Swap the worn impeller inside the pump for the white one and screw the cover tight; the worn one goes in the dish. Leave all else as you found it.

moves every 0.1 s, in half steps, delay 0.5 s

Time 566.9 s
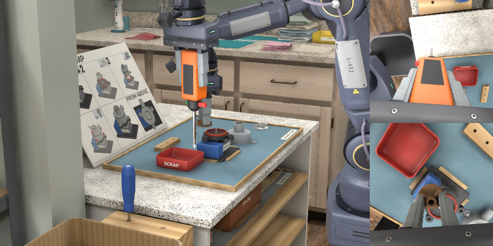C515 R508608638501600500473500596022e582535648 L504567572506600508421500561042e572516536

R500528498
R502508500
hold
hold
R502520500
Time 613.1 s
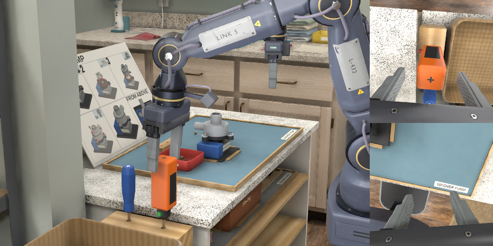C515 R562591680500600500516500599056e637513669 L488598548491600504453500412080e569517536

hold
hold
hold
hold
hold
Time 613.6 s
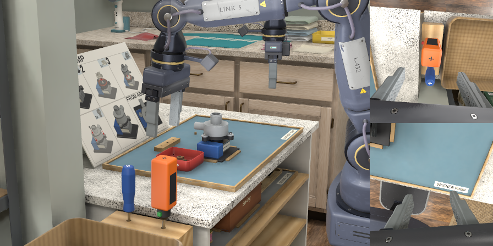C515 R562591680500600500516500599056e637513669 L488585548492600504453500412080e570516535

hold
hold
hold
hold
hold
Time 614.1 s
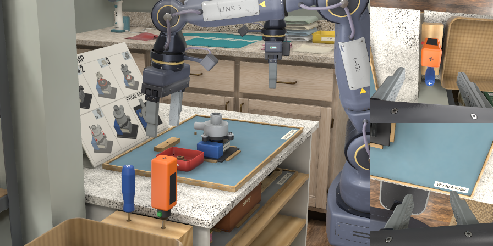C515 R562591680500600500516500599056e637513669 L488585548492600504453500412080e570516535

hold
hold
hold
hold
hold
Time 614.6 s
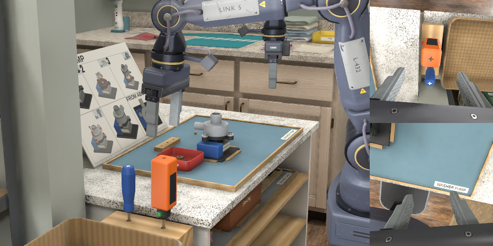C515 R562591680500600500516500599056e637513669 L488585548492600504453500412080e570516535

done
